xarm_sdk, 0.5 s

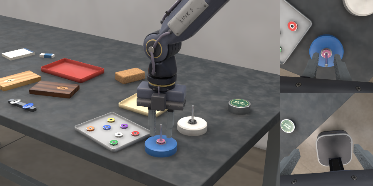R 440 71 243, 0 0 -100, 0 -100 0, 110. L 317 535 51, 0 0 -100, -50 -87 -1, 31. Camera -645 860 591, 88 -25 -40, -27 -96 -1
right.set_servo_cartesian([439.7, 71.3, 243.1, 179.9, 0.1, 0.0])
right.set_gripper_position(850)
left.set_servo_cartesian([316.7, 534.8, 51.0, -179.7, -0.1, -29.9])
left.set_gripper_position(236)

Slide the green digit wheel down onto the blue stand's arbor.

right.set_servo_cartesian([439.6, 71.2, 243.1, 180.0, 0.1, 0.0])
left.set_servo_cartesian([340.5, 580.1, 93.9, -180.1, -0.2, -30.7])
